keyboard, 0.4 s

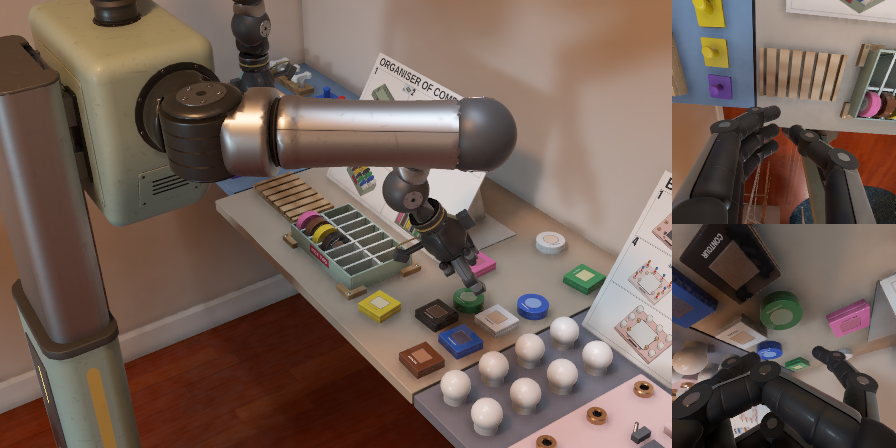R 217 948 1279, 54 83 12, -11 -8 99, 59, tips 0 -36 140, 23 -44 48, 0 41 147, -23 -45 45. L -184 853 1661, 0 100 0, 54 0 -84, 10, tips 0 15 145, 23 -13 147, 0 -13 147, -23 -13 146. Base. Camera 1020, -2 55 84, 100 3 0

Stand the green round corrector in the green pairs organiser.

R> a16 f36 s2 q5 L> x1
